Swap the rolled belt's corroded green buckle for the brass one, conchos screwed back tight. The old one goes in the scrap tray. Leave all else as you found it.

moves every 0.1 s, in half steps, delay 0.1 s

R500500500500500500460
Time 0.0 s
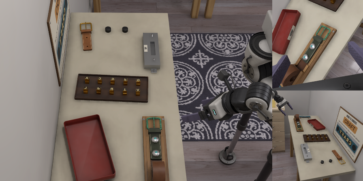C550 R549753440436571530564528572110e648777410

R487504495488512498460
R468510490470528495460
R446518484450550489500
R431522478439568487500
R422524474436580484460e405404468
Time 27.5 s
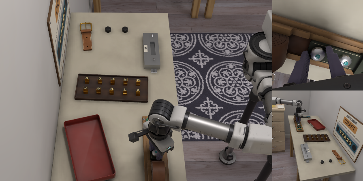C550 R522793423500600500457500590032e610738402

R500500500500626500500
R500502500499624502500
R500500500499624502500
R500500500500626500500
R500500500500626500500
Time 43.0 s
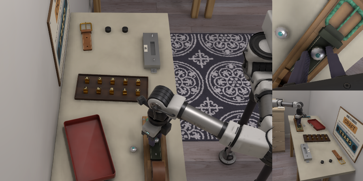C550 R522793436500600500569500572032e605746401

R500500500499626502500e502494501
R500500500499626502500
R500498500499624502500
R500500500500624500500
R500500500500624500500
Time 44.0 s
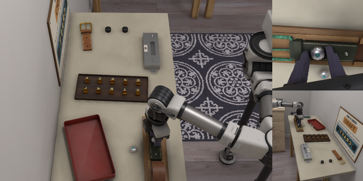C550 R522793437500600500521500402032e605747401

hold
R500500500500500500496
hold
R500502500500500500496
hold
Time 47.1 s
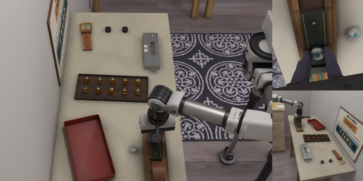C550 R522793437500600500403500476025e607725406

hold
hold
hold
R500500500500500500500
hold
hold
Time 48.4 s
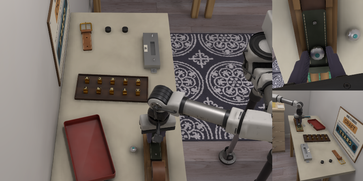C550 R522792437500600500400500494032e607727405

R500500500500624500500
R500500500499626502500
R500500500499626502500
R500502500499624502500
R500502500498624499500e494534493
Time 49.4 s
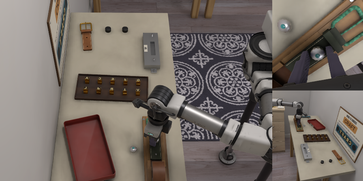C550 R522792437500600500552500585032e605743402

R502500501500626500500
R500502500500626500500
R500502500500624500500
R499500497499624502500e502492501
R500500500499624502500
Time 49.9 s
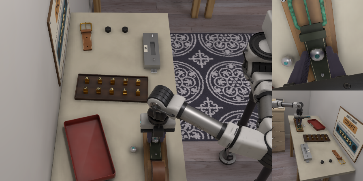C550 R522793437500600500600500504032e604748401

R500500500500626500500
R500502500500626500500
R500500500500624500500
R502500501500616500496
R500500500500576500500
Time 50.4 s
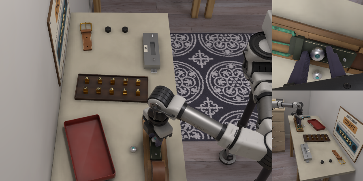C550 R522793437500600500540500408032e604749401

R500500500500532500500
hold
R500500500500500500496
hold
R500500500500500500496
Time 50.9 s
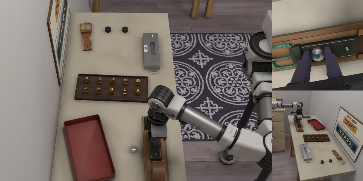C550 R522793437500600500507500400025e604750401

hold
R500500500500492500500
R500500500500452500500e507460503
R500500500500406500500e511444504
R500500500500380500500
R500500500500376500500
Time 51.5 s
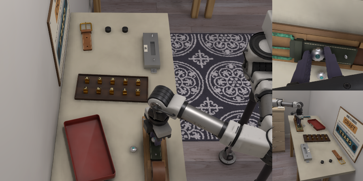C550 R522793437500600500547500412025e605744401

R500500500500376500500
R498500499501376498500
R501500498501374498500
R501500498500374500500
R500500500500374500500e505480504
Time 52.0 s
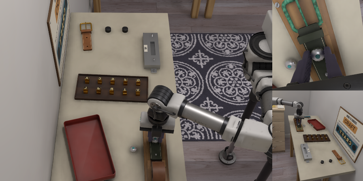C550 R522793437500600500600500501025e606737403

R500498500500376500500
R500498500501376498500
R500498500500376500500
R500498500500374500500
R500498500500374500500
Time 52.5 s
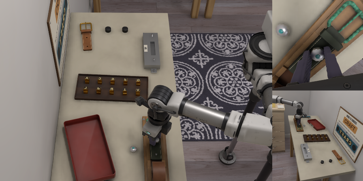C550 R522793436500600500555500584025e607731404

R500498500503374499500e502476507
R500498500500376500500e501490503
R502500501500376500500e500512496
R502500501500376500500e501506498
R500498500503374499500e500502500
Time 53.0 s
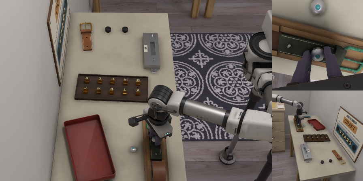C550 R522793436500600500442500581025e607726405

R499498502503374499500e498504499
R499498502500374500500
R500500500500376500500e501504498
R500500500500376500500e503502499
R500500500502382501510
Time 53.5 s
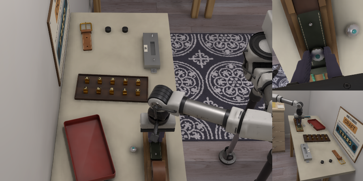C550 R522792436500600500401500486025e607726406

R500500500500422500507
R500498500500468500500
hold
R500500500
hold
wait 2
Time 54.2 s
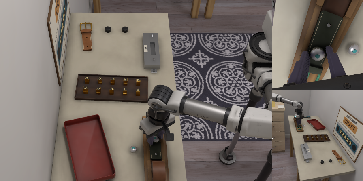C550 R522792437500600500417500444032e607724406

R500500500500548500500
R500500500500596500500
R500500500500622500500
R500500500500624500500e496542488
R500500500500626500500
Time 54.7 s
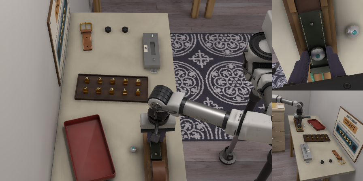C550 R522792437500600500400500504032e607728405

R500500500499626502500
R500500500499626502500
R500500500499624502500
R501502498498624499500
R500502500498624499500
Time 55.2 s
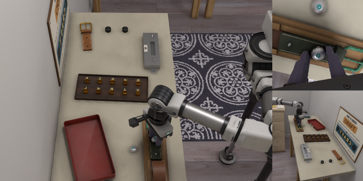C550 R522792437500600500458500591032e606737403

R500500500500626500500
R500500500500626500500
R502500501500626500500
R500500500500624500500
R500500500500624500500
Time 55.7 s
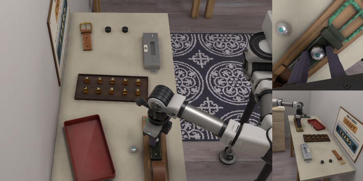C550 R522792437500600500561500579032e605743402

R500500500500624500500
R500500500500626500500e503512497
R500500500499626502500e502494501
R500500500499624502500
R500500500500624500500
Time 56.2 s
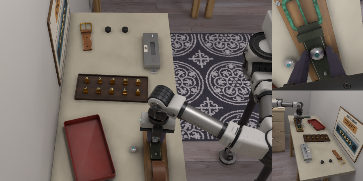C550 R522792437500600500598500482032e605746401

R500502500500626500500
R500500500500626500500e502492501
R500500500500624500500e504480501
R500498500500616500496
R500500500500576500500
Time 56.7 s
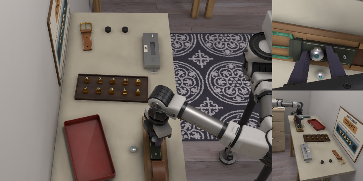C550 R522792436500600500530500405032e605746401

R500502500500532500500
R500500500
R500500500500500500496
hold
R500500500500500500496
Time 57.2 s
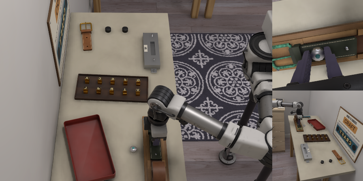C550 R522792437500600500507500400025e605747401

hold
R500500500500492500500
R500500500500452500500
R500500500500406500500
R500500500500380500500
R500500500500376500500
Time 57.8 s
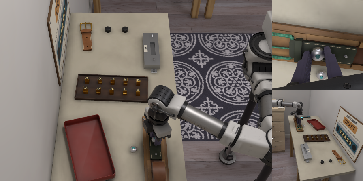C550 R522792437500600500538500407025e605745401

R500498500500376500500
R500498500501376498500
R500498500501374498500
R500500500500374500500
R500498500500374500500
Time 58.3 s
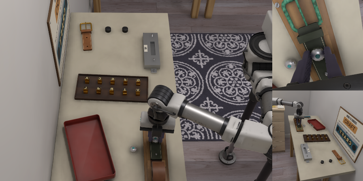C550 R522792437500600500600500501025e606739402

R500498500500376500500
R500498500501376498500
R500500500500376500500
R500498500500374500500
R500498500500374500500
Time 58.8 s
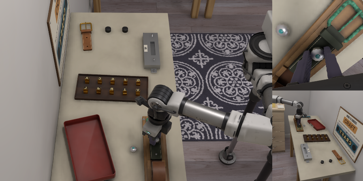C550 R522792437500600499546501589025e607731404

R500498500503374499500e501488503
R500500500503376499500e500500500
R500500500500376500500e502496501
R500500500500374500500e501506498
R500498500500374500500
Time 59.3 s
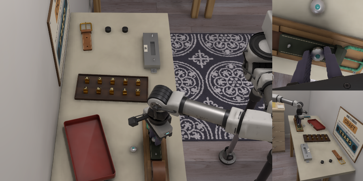C550 R522792437500600500442500581025e607726406

R500498500501374498500e498502499
R500498500501376498500e498502499
R500498500500376500500
R500500500500376500500e503502499
R500500500500382500510e503504499
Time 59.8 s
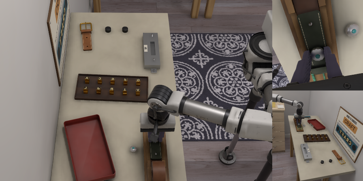C550 R522792437500600500400500497025e607726406

R500500500502422501507
R500498500500468500500
hold
hold
hold
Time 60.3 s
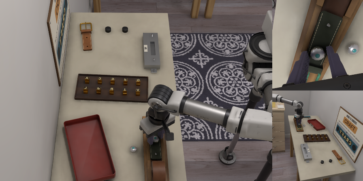C550 R522792437500600500417500444032e607726406

hold
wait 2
R500500500500548500500
R500502500500596500500
R500502500500622500500
R500502500500624500500
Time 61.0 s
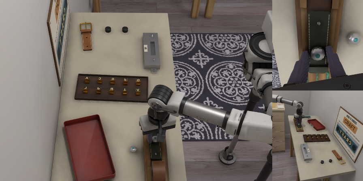C550 R522792437500600500401500483032e607728405

R500500500499626502500
R500500500499626502500e497538490
R502500501500624500500
R500500500500624500500
R500502500500624500500
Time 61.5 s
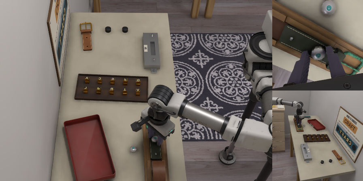C550 R522792437500600500431500573032e606737403

R500500500499626502500
R500500500499626502500
R500500500499626502500
R500502500500624500500
R500502500500624500500
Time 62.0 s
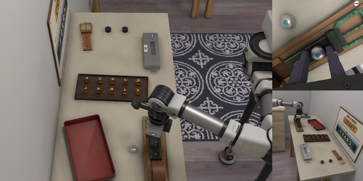C550 R522792437500600500543500590032e605743402

R500500500500624500500
R500500500499626502500
R500500500499626502500e502494501
R500500500499624502500
R501500498498624499500
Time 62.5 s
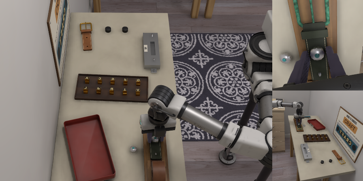C550 R522792437500600500600500504032e605747401

R500502500500626500500
R500500500500626500500e500498500
R500500500500624500500e504478501
R500500500499624502500
R500500500499616502496
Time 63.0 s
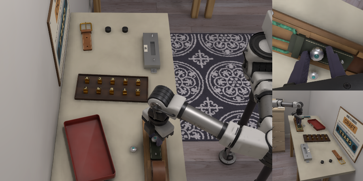C550 R522792437500600500550500413032e605746401

R500500500500578500500
hold
hold
R500502500500500500496
hold
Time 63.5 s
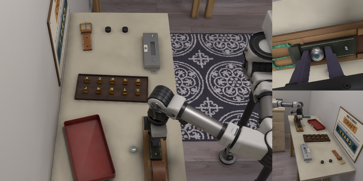C550 R522792437500600500507500400028e605748401

R500500500500500500496
hold
R500500500500492500500
R500500500500450500500
R500500500500406500500
R500500500500382500505
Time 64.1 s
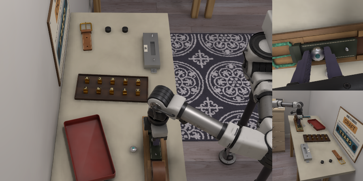C550 R522792437500600500519500402025e605747401

R500500500500376500500
R500500500501374498500
R500500500501374498500
R500500500500376500500
R500500500500376500500
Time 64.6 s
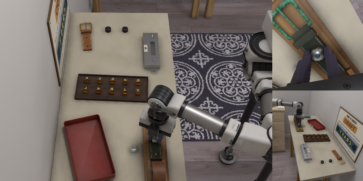C550 R522792437500600500595500469025e606741402

R501500498501376498500
R500500500501374498500
R500500500500374500500
R500500500500374500500
R500498500500376500500
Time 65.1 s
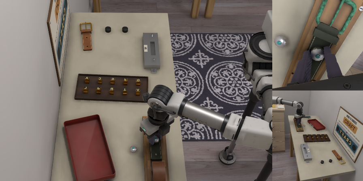C550 R522792437500600500571500570025e606734403

R500498500500376500500
R500498500500376500500
R500498500502374501500e501492503
R500500500500374500500e500502500
R500500500500374500500e500500500
